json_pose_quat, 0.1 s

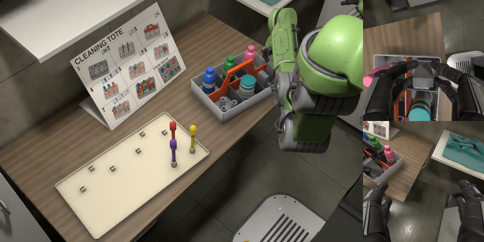R 326 -489 260, 73 15 -67, 36 -92 18, 126, tips 18 -74 147, 18 74 147, -18 74 147, -18 -74 147. L 402 -244 136, 7 -26 -96, -97 19 -12, 21, tips 18 20 145, 18 -17 144, -18 -26 146, -18 27 146. Base. Camera -79 778 1204, 41 -43 -80, -73 -68 -1
{"right": {"position": [0.326, -0.489, 0.260], "rotation": [0.007, 0.890, 0.206, 0.407], "gripper": 0.126, "thumb": [0.018, -0.074, 0.147], "index": [0.018, 0.074, 0.147], "middle": [-0.018, 0.074, 0.147], "ring": [-0.018, -0.074, 0.147]}, "left": {"position": [0.402, -0.244, 0.136], "rotation": [0.055, 0.623, -0.771, 0.121], "gripper": 0.021, "thumb": [0.018, 0.020, 0.145], "index": [0.018, -0.017, 0.144], "middle": [-0.018, -0.026, 0.146], "ring": [-0.018, 0.027, 0.146]}, "base": [0.000, 0.000, 0.000]}

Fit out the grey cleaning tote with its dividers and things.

{"right": {"position": [0.326, -0.489, 0.259], "rotation": [0.008, 0.890, 0.206, 0.407]}, "left": {"position": [0.403, -0.243, 0.126], "rotation": [0.055, 0.622, -0.771, 0.124], "middle": [-0.018, -0.018, 0.144], "ring": [-0.018, 0.018, 0.144]}}
